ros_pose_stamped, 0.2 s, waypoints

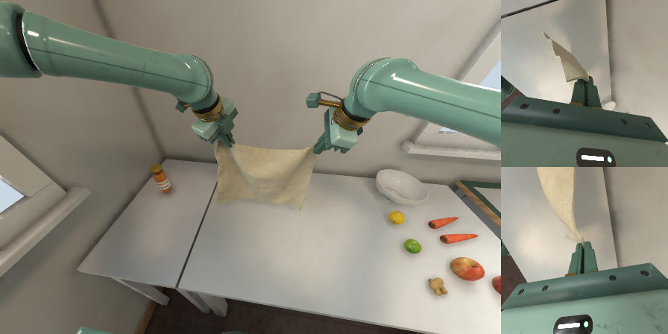R 546 -125 382, 36 20 -91, 93 -4 36, 3. L 545 132 380, 37 -19 -91, 79 -46 41, 3. Base. Head 8 42. Camera 138 11 659, 74 10 -67, 14 -99 0
right_pose: {position: {x: 0.5463, y: -0.1250, z: 0.3818}, orientation: {x: 0.692, y: 0.692, z: 0.201, w: 0.056}}
right_gripper: {position: 0.0028}
left_pose: {position: {x: 0.5450, y: 0.1320, z: 0.3803}, orientation: {x: 0.847, y: 0.488, z: 0.112, w: 0.179}}
left_gripper: {position: 0.0034}
base: {forward: 0.0000, left: 0.0000, turn_left: 0.000}
head: {pan: 0.138, tilt: 0.733}

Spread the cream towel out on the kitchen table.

right_pose: {position: {x: 0.5462, y: -0.1250, z: 0.3819}, orientation: {x: 0.691, y: 0.692, z: 0.201, w: 0.056}}
right_gripper: {position: 0.0039}
left_pose: {position: {x: 0.5450, y: 0.1321, z: 0.3804}, orientation: {x: 0.846, y: 0.489, z: 0.112, w: 0.179}}
left_gripper: {position: 0.0000}
base: {forward: 0.0002, left: 0.0000, turn_left: 0.000}
head: {pan: 0.140, tilt: 0.732}
